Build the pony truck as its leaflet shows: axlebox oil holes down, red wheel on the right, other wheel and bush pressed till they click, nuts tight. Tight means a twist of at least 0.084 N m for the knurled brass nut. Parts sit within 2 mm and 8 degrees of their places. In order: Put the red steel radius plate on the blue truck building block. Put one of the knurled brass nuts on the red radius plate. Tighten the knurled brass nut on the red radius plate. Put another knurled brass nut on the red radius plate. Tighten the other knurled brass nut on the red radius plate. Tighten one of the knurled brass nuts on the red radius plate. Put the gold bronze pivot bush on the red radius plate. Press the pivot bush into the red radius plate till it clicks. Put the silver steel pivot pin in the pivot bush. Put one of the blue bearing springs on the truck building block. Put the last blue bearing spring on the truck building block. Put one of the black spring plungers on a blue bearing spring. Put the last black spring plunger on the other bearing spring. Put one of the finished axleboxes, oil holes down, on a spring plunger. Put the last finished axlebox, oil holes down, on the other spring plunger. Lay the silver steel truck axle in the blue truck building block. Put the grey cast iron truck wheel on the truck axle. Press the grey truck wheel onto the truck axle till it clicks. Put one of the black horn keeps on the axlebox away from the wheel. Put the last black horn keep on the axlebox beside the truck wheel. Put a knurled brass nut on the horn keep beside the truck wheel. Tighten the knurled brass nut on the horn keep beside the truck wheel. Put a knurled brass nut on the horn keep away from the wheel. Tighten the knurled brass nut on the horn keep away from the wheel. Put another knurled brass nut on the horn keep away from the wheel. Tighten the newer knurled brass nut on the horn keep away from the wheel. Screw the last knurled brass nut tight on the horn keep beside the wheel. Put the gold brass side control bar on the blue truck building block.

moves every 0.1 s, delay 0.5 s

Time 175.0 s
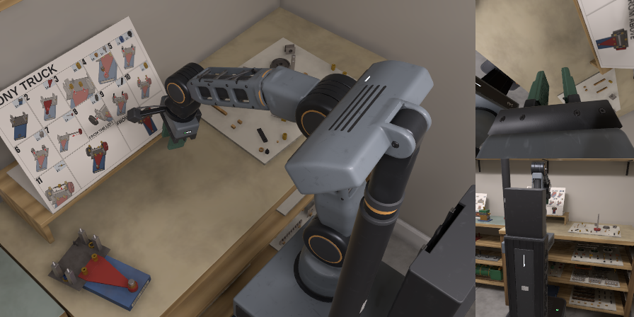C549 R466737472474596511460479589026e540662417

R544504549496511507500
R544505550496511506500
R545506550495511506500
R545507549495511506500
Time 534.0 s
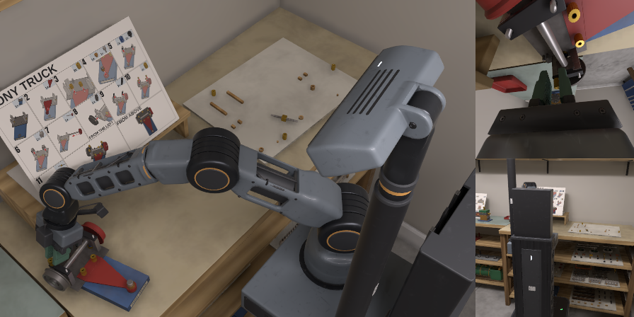C549 R398773413477594475576501435017e490697420

R505503506
R502501503
hold
hold
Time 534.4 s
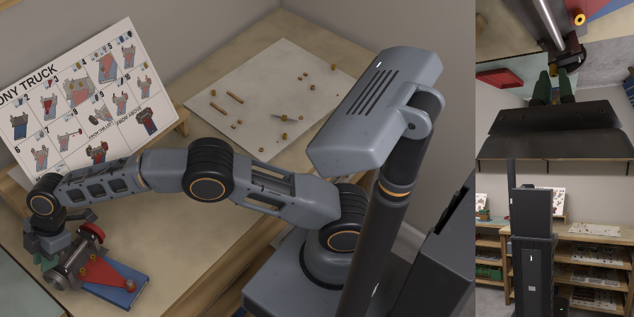C549 R395771408477594475575501434016e487701417

hold
R502500499
R504500499
R507503504
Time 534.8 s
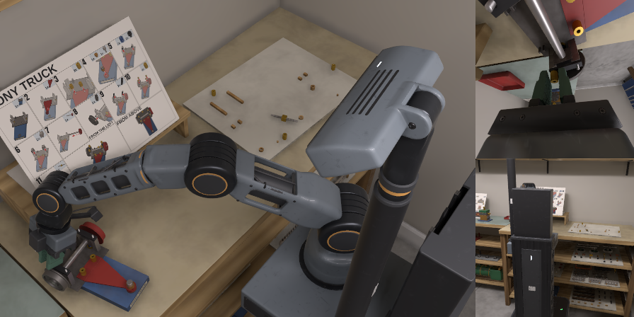C549 R396772410477594475575501434016e489699418

R511505510
R507504511
R498501507
R486495493
R481491480
R487491481
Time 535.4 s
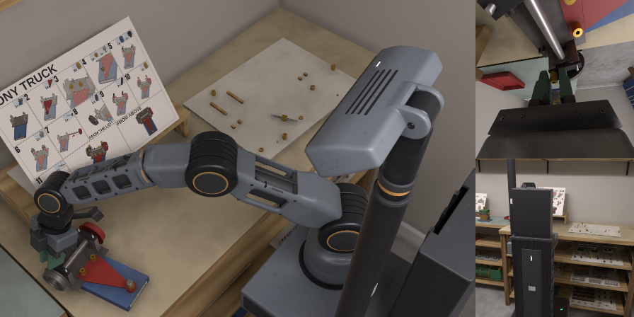C549 R397772411476594475575502434017e489698418

R499497490
R513505507
R520510519
R515508519
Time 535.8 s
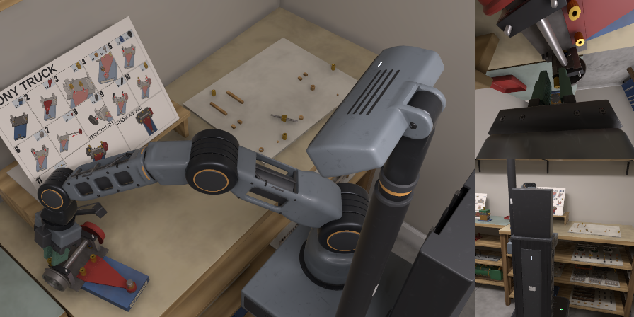C549 R397773412477594475576501435017e489699419

R502503511
R487495494
R481491481
R485491483
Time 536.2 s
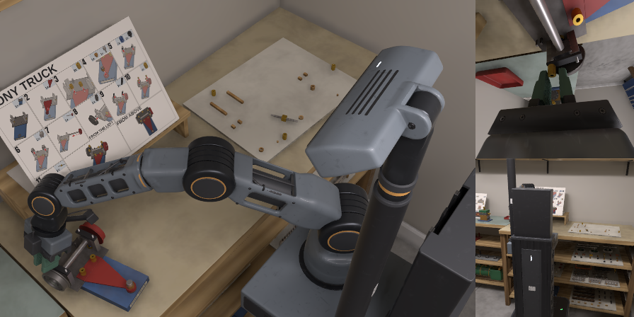C549 R395771409476594475575502434017e488699417

R496497492
R505502503
R508504508
R505503506
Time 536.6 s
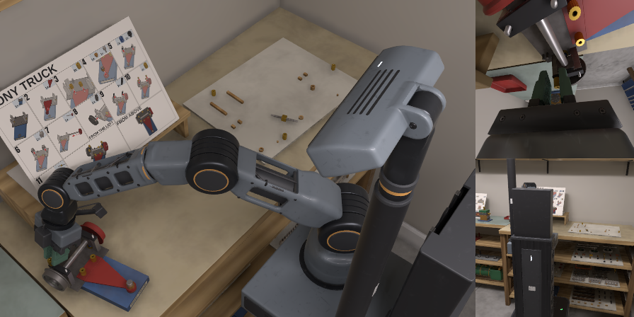C549 R397773412477594475576501435017e489699419

hold
R501500501
hold
hold
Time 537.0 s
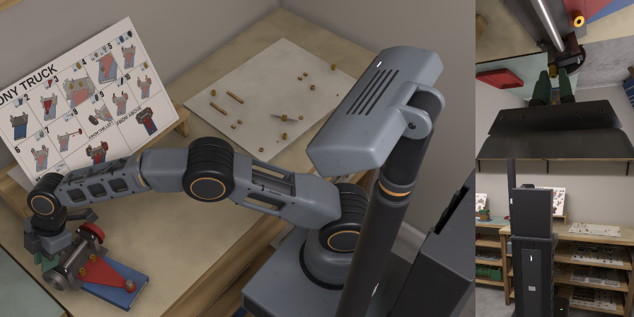C549 R395771409477594475575501434016e488701418

hold
R500500500500496500500
R500500500500491500500
R500500500501484499500
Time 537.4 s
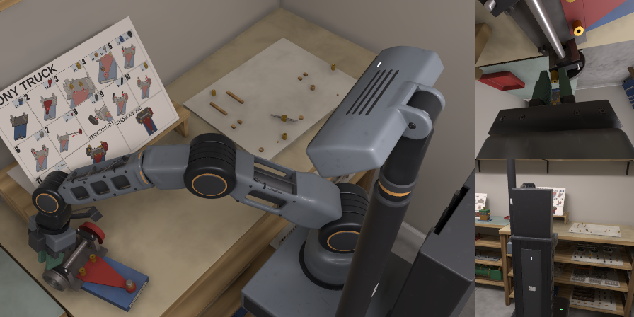C549 R396772410477594475575501434016e489699418

R500500499501479499500
R500500499500476500500
R500500500499477500500
R500500500499482500500
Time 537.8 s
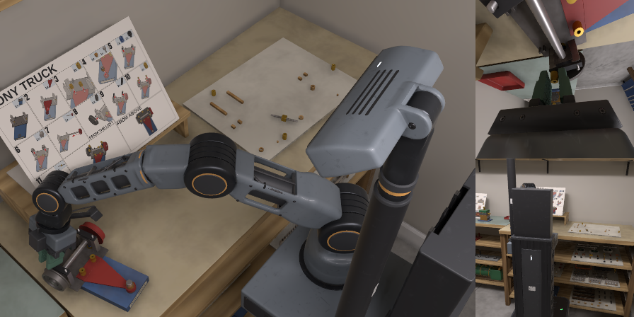C549 R396772410477594475577501436016e488699418

R500500500499488500484
R501500500500494500500
R500500501500498500500
hold
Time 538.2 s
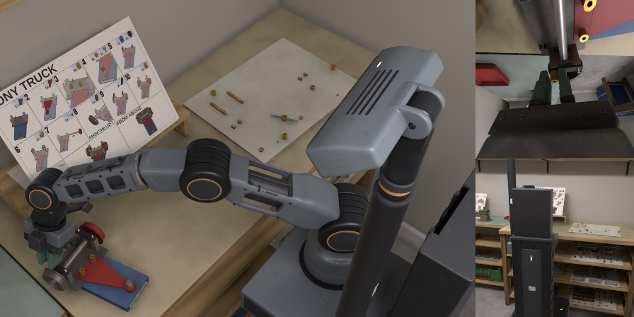C549 R396772410486594470592501460016e486705419

R501500500
R501500500500504500500
R501500500500509500500
R501500500500516500500
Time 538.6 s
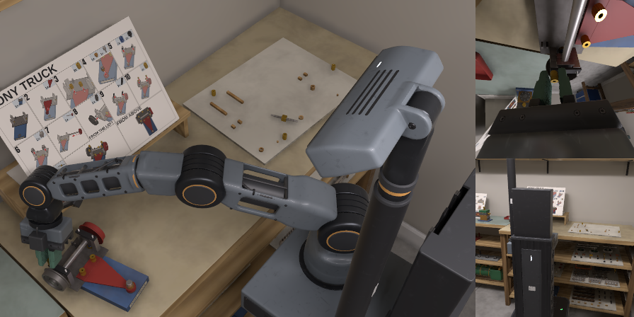C549 R396772410492594467598501478013e484710420

R500500500500522500500
R500500500500524500500
R500500500500524500500
R500500500500519500500
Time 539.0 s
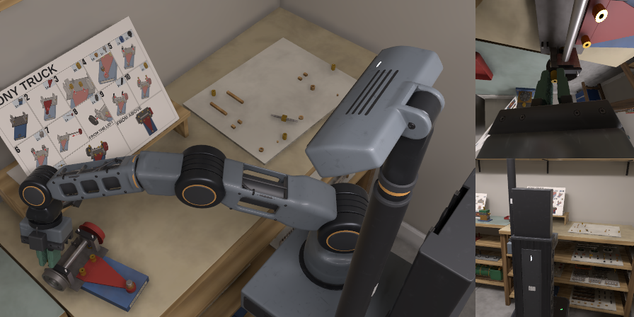C549 R396772410491594467597501477012e484709420

R500500500500513500500
R500500500499507500500
hold
R500500501500501500500
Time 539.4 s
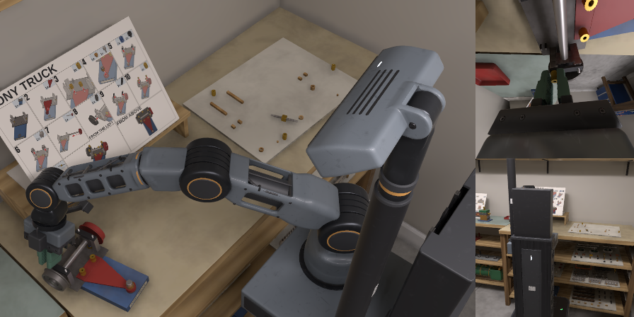C549 R396772410482594471588501452012e486703419

hold
hold
hold
hold
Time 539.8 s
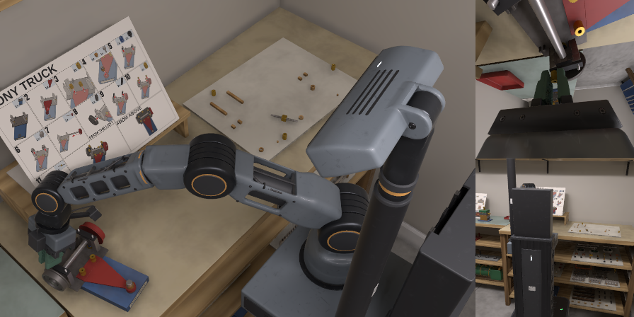C549 R396772410477594475576501435012e488700418

R500500500500501500510
R500500500500501500505
hold
hold
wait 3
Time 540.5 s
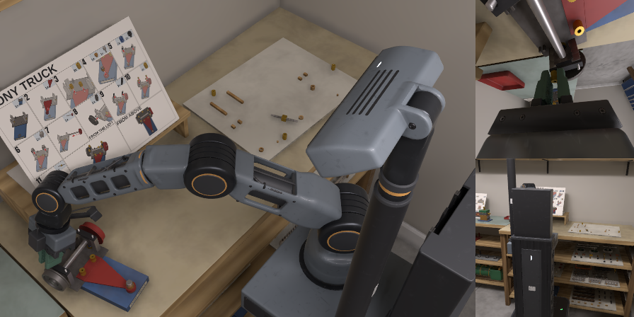C549 R396772410477594474576501435012e488699418

hold
R501495500
R502490501
R506482504501499500500
R511478509502497500511
R520477517504491500500
R528481525506485501500
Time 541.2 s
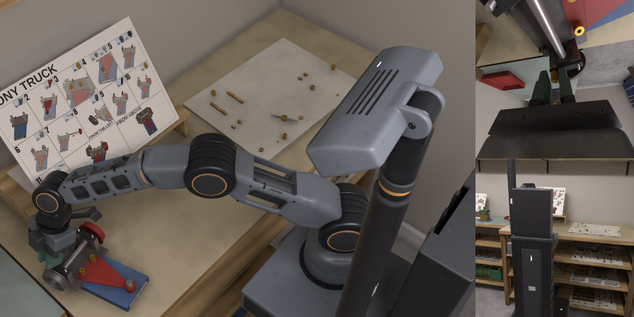C549 R396772410476594475575501434017e488699418

R532486530509479501500
R533490533511475501500
R532493534511473501500
R531494535510472500500
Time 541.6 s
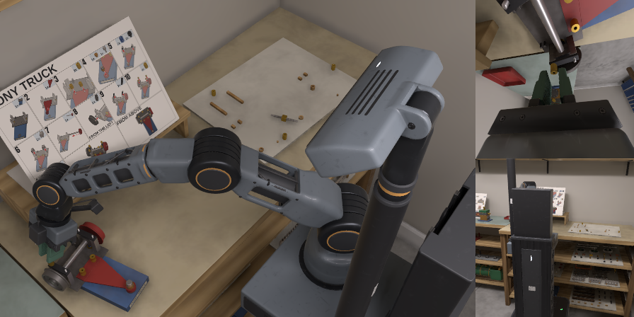C549 R398765412477594476577502436017e491695419

R531494536510471500500
R530495536509471500500
R529496537508471500500
R529496538507471499500
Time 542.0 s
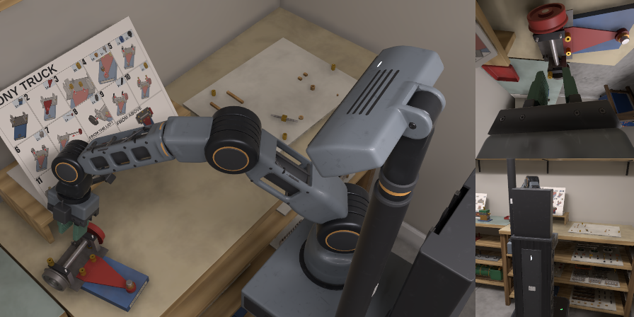C549 R411759424481596481591510460028e500684422

R528497538507471499500
R527497539507471500500
R526498539506471499500
R526499540505471499500
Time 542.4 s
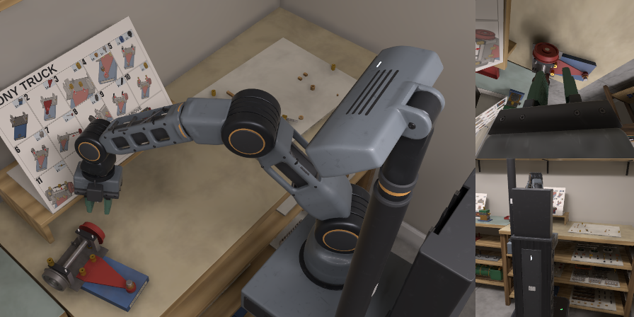C549 R424756438486598488599514502028e508677426

R525500540505471499500
R525500541505471499500
R524500541504471499500
R523501541504470499500
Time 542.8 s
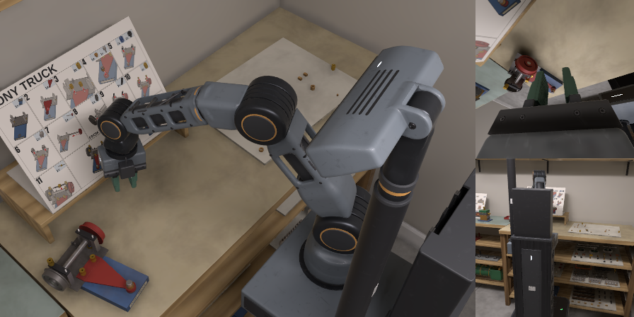C549 R436755454490599494589511544028e515674430

R522502541504470499500
R522503542504471499500
R521503542503471499500
R520504542503470499500
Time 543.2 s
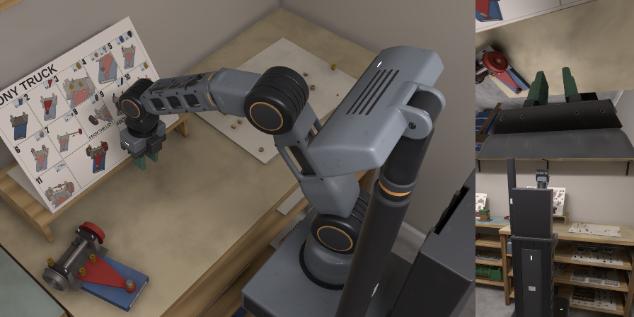C549 R447755471494600498563506577028e519672435

R519505543504470498500
R519506543504471498500
R518506543504471498500
R517507543504471498500
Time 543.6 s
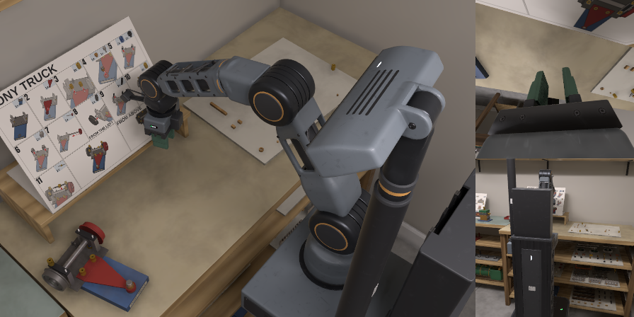C549 R457755488495600500525501597028e522673441

R516509543504471497500
R515510543504471497500
R515512543505471496500
R514513543505471496500
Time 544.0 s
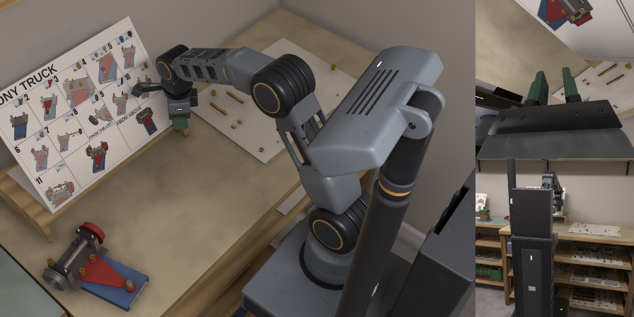C549 R465757506497600503482497598028e522676449

R513514542505471495500
R512516542505471495500
R512518542505472494500
R511521542505474494500
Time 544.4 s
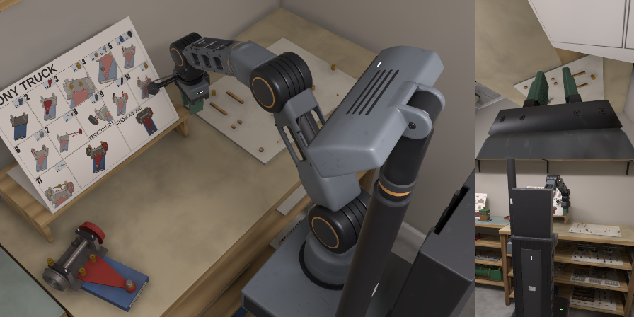C549 R472761525499600507443493582028e522682458

R509524540504479495500
R508526537503485496500
R506525531502492498500
R505522525
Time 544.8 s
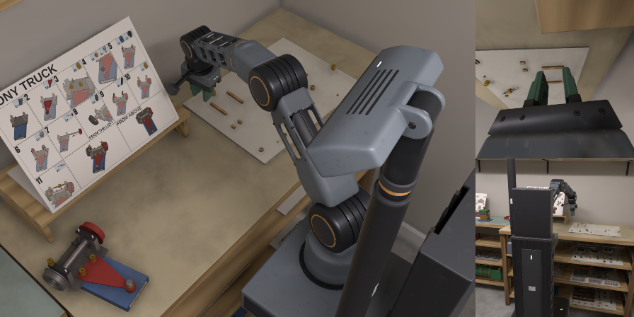C549 R478766540501599513417494555028e521692468

R503515516
R501509509501500500500
hold
R500501501
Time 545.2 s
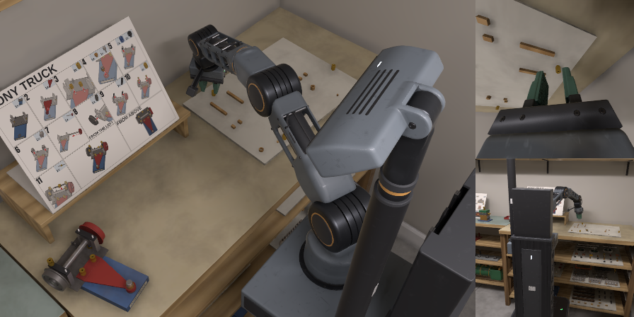C549 R483776559504598519402500521028e521707478

hold
hold
hold
R499503500
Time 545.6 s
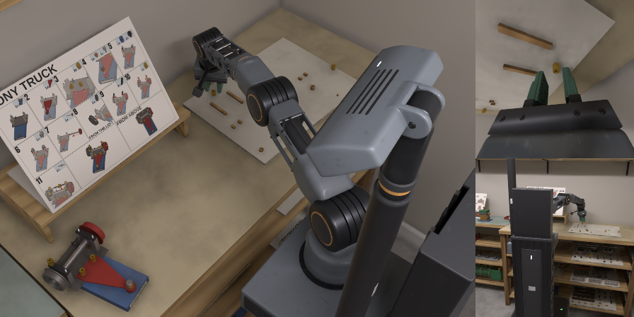C549 R484783567504598520402500519028e521719483

R498506500
R498510501
R498511501
R499510500
R500506500
R500502500
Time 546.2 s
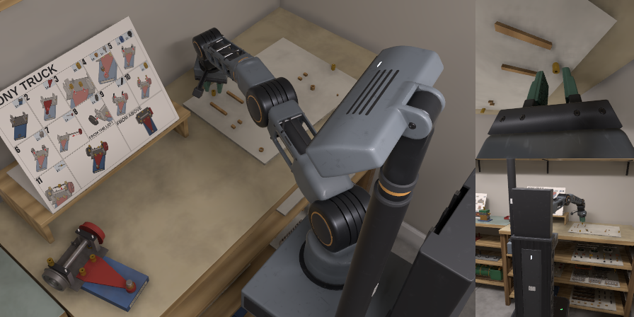C549 R484784567504598521402500519028e520720483

hold
R500500500500500500496
hold
hold
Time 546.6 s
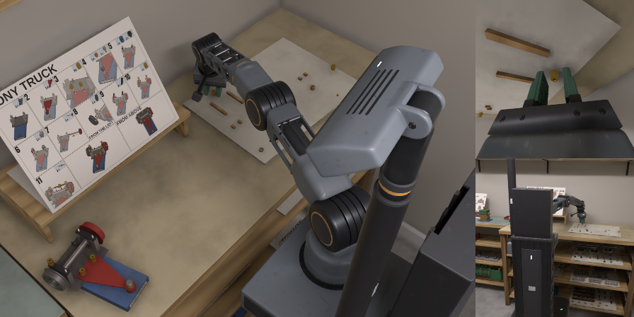C549 R484788567504598520402500519028e520723483

R500500500500500500496
hold
R500500500500500500496
hold
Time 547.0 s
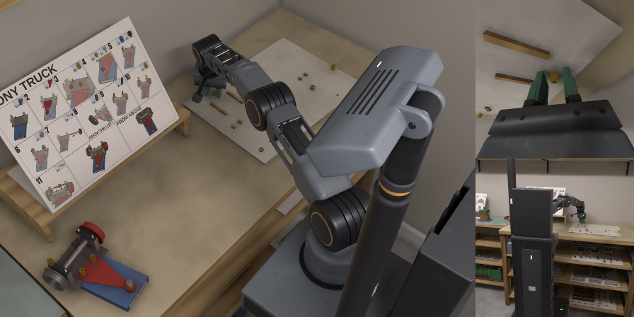C549 R484789567504598520402500519027e520723483

R500500500500500500496
hold
R500500500500500500497
hold
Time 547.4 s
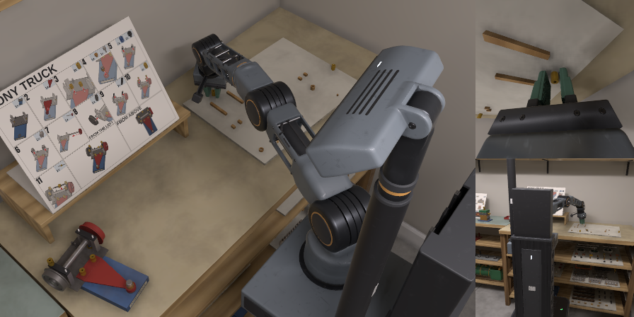C549 R484789567504598520402500519016e520723483

R500500500500500500497
R500500500500500500497
R500500500500500500497
R500500500500500500497
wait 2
R500497499
R501492497
R502482491499500500500
R503473482498500499500
R501465470497499498500
R498461459495498497500
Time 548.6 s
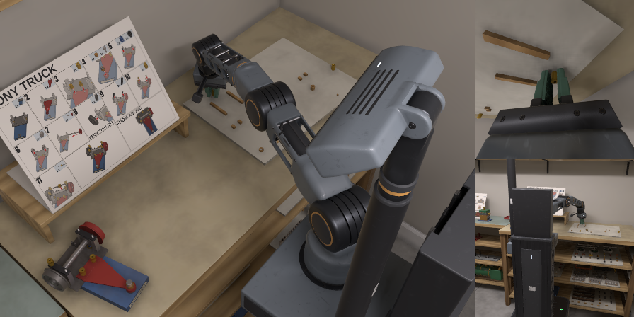C549 R484789567504598520402500519012e520723483

R492461451494498497500
R486465446493498496500
R480471443493497496500
R475476442493497497500
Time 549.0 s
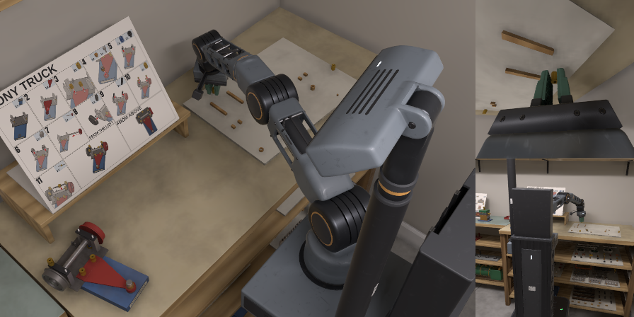C549 R484782564504598519402501519012e521714481

R472480441494497497500
R469484441495497497500
R467488442496497498500
R465491443496497499500
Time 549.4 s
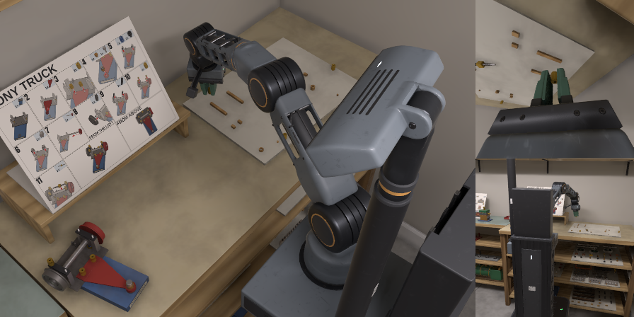C549 R481767544508599512401506516012e521694469

R464494443497497500500
R463496443499497500500
R462497444500497501500
R462499445501497502500
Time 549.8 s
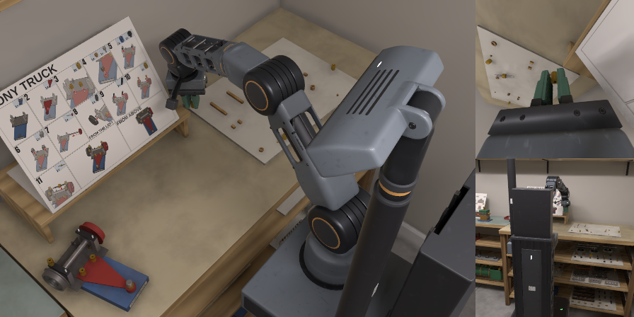C549 R470758520512599505401511511012e518684457

R461502445502497503500
R461504445504497503500
R461505447505497504500
R460506448505497504500
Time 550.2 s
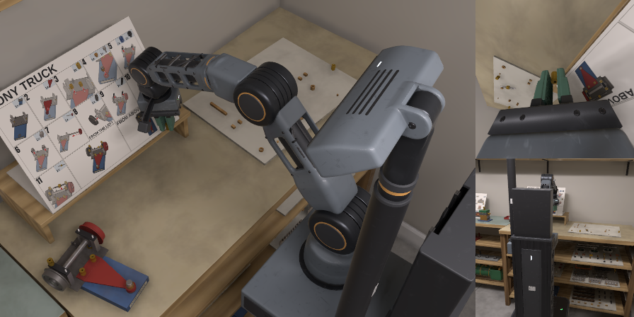C549 R455755497512599503401512506012e514680447

R460508448505496505500
R461512448506496505500
R464514451505497504500
R466515455504498503500
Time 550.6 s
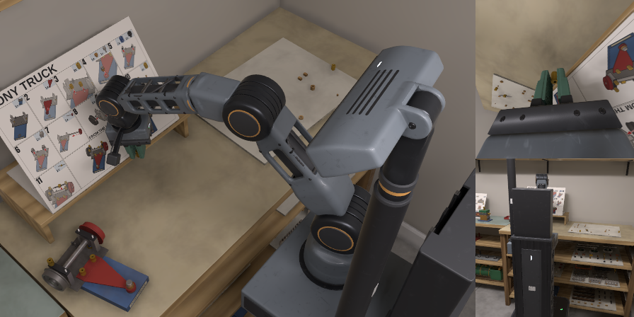C549 R438755473509599507400509502012e508681437

R472516463502499502500
R479515471501499502500
R488512482
R494508491
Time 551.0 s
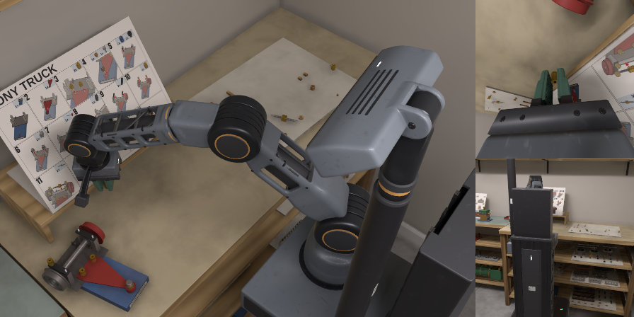C549 R421759451502599516400503497012e500685427

R498504496500500500500
R499501499
hold
hold
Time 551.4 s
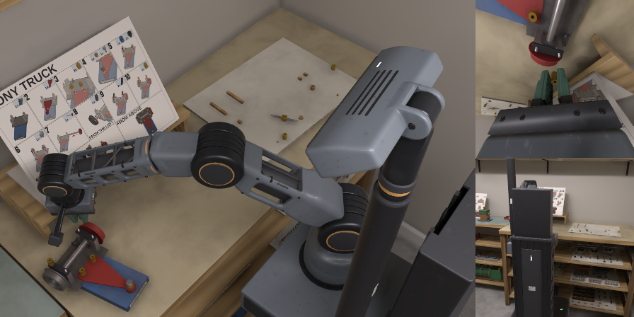C549 R409765435499598520400500496012e492694419

hold
R500501500
R499503500
R499505500
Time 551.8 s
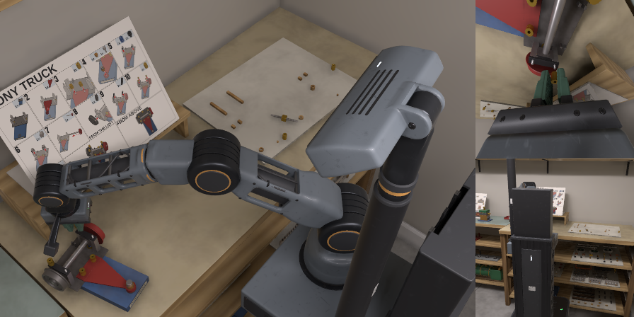C549 R408767432499598520400499495012e490696418

R499506500
R500505500
R500504500499500500500
R500504500
R500504500
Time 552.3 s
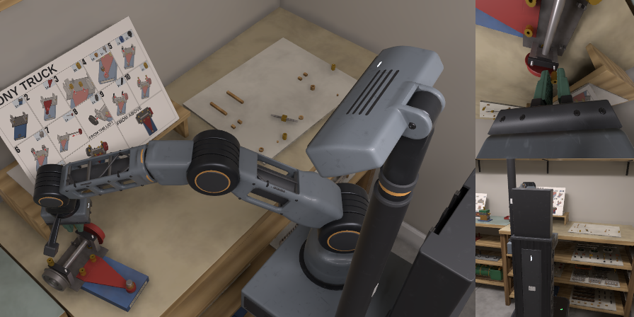C549 R407768433498598520400499495012e490697418

R500503500
R500501500500501500500
R499501500500504500500
R500501500500509500500
